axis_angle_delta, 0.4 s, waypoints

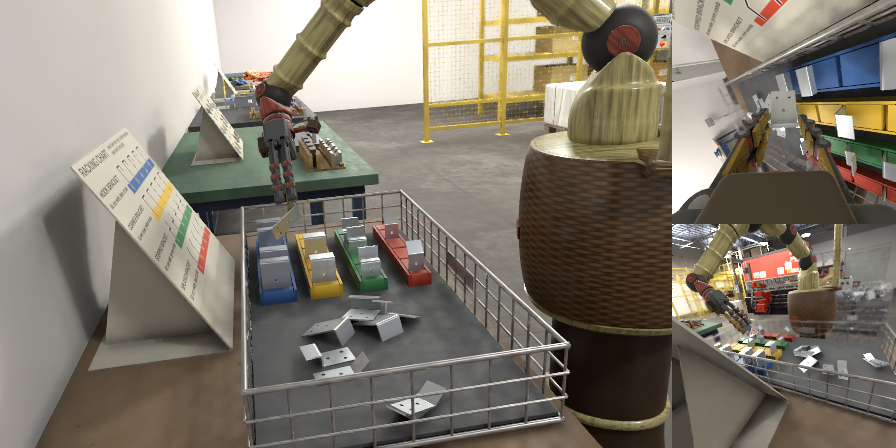R 664 150 187, -29 66 -69, 5 -71 -70, 47. Base. Camera 264 1210 500, 26 -91 -31, -97 -25 -6

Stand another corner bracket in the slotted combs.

position: 0.4 -6.5 0.1; rotation: -0.21 0.72 -0.66 35.3; gripper: 3.8
base: 0.0 0.0 0.0
